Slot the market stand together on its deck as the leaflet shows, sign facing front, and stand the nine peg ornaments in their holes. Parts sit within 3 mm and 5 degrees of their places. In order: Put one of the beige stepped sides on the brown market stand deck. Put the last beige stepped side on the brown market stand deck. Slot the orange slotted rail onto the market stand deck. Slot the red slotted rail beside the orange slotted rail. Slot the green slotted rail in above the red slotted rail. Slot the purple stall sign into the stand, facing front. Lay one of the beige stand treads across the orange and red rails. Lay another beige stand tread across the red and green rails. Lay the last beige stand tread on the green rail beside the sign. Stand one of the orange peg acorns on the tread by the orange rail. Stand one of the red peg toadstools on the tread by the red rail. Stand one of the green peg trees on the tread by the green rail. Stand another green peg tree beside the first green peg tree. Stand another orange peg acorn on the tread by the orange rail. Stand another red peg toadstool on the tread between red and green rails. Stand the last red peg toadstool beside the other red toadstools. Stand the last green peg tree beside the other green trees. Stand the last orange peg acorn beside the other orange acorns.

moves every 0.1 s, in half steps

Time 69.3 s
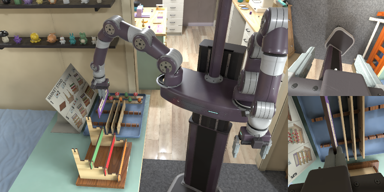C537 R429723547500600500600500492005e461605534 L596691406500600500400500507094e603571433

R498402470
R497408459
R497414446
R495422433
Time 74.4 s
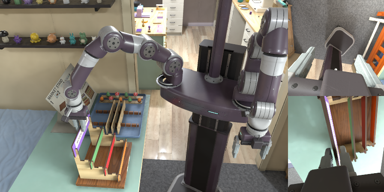C537 R419705459501600499600499492020e464599480 L596691406500600500400500507094e603571433

R503452503
R507426511
R513414523500500500503
R525436551
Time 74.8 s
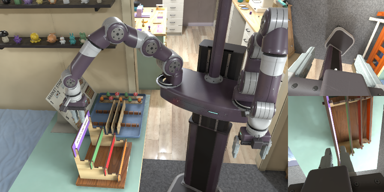C537 R420693461500600499600500492020e470589484 L596691406500600500400500507094e603571433

R535474577501502498503
R538512587
R538538589
R536550586
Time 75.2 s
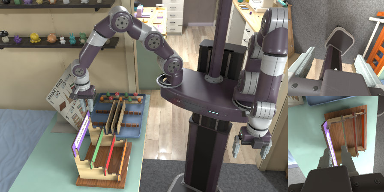C537 R427691479501600499600499491025e474583493 L596691406500600500400500507094e603571433

R537554584502498501504
R538554582
R539554585
R539554585
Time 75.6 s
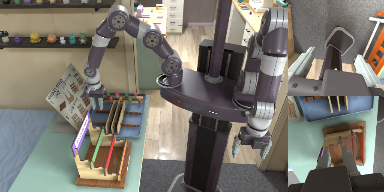C537 R435702497500600499600500492029e471585502 L596691406500600500400500507094e603571433

R539554585500502500504
R537556584
R539556585
R537554584
